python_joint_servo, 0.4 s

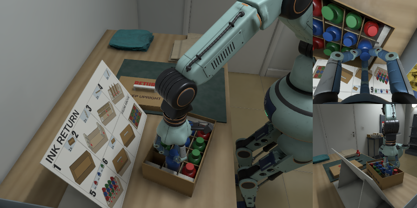R joints -42 44 73 -4 60 -23, 446 406 127, -2 0 -100, 40 92 -1, 21, tips 0 -18 146, 16 10 146, -16 9 146. Torso joints 297. Base. Camera 418 824 732, 13 -71 -69, -98 -17 -1
arm.servo_j([-0.725, 0.762, 1.272, -0.071, 1.041, -0.400])
arm.gripper.move(0.021)
arm.move_thumb(0.000, -0.018, 0.146)
arm.move_index(0.016, 0.010, 0.146)
arm.move_middle(-0.016, 0.009, 0.146)
torso.move(0.297)
base.move(0.000, 0.000, 0.000)

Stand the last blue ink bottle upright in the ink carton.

arm.servo_j([-0.722, 0.813, 1.295, -0.075, 0.963, -0.396])
arm.gripper.move(0.007)
arm.move_thumb(0.000, -0.016, 0.145)
arm.move_index(0.014, 0.008, 0.145)
arm.move_middle(-0.014, 0.008, 0.145)
